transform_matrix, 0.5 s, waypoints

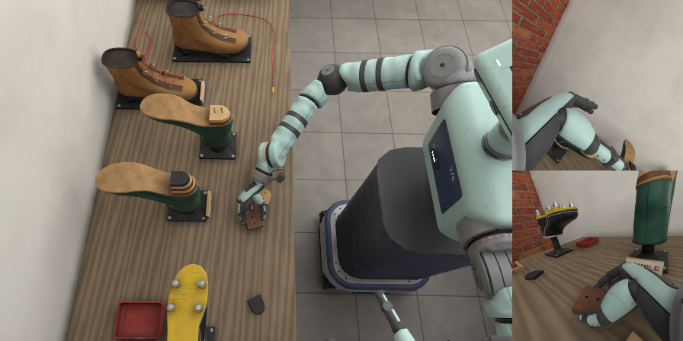R 554 55 23, -21 78 -59, 97 26 0, 27, tips 13 11 104, 13 65 105, 6 37 58. L 398 333 509, 63 -75 -18, -76 -65 2, 81, tips 13 10 103, 18 -89 104, 3 -89 105. Camera 542 336 1052, 0 -39 -92, -100 -1 0
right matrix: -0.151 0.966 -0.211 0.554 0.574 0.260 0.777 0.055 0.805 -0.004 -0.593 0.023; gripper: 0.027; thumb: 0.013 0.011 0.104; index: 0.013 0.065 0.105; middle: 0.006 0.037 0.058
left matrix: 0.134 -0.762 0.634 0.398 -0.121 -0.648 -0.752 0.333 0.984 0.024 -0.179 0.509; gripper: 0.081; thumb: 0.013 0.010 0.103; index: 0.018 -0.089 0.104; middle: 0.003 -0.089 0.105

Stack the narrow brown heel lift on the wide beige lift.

right matrix: 0.012 1.000 0.006 0.556 0.591 -0.012 0.806 0.035 0.806 -0.006 -0.591 0.088; gripper: 0.012; thumb: 0.013 0.023 0.103; index: 0.014 0.054 0.103; middle: 0.006 0.037 0.054
left matrix: 0.134 -0.761 0.634 0.398 -0.122 -0.648 -0.752 0.332 0.983 0.023 -0.180 0.509
